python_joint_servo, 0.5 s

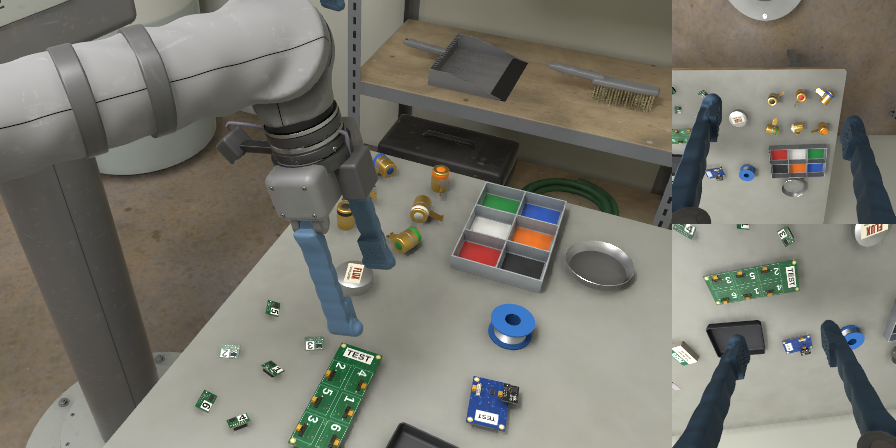R joints 87 23 -88 88 -133 96 -156, 621 -40 144, 26 10 -96, -24 97 3, 76. L joints 97 48 -73 128 -120 131 -145, 375 179 276, 0 0 -100, 0 100 0, 124. Camera 878 -421 613, -46 61 -65, 80 59 -1
right.servo_j([1.517, 0.395, -1.528, 1.541, -2.329, 1.669, -2.721])
right.gripper.move(0.076)
left.servo_j([1.688, 0.838, -1.282, 2.232, -2.102, 2.285, -2.528])
left.gripper.move(0.124)

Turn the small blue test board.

right.servo_j([1.414, 0.185, -1.561, 1.091, -2.322, 1.322, -2.872])
left.servo_j([1.687, 0.839, -1.281, 2.232, -2.101, 2.284, -2.528])
